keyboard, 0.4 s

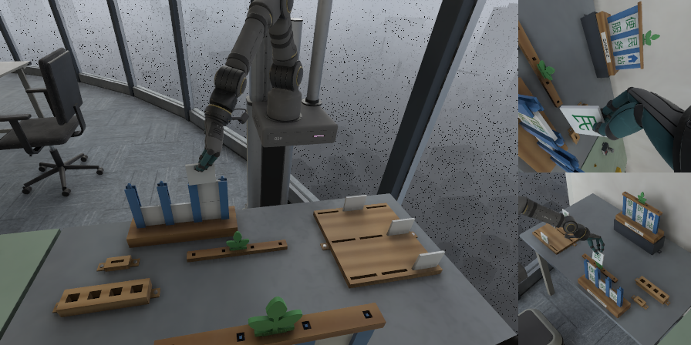R -137 370 559, -54 84 -1, 17 10 -98, 2, tips 13 30 104, 19 43 106, 3 45 105. Base. Camera 625, 1 57 82, 100 -2 0

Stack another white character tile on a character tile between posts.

> a52 r7 w23 k4 l1 x2
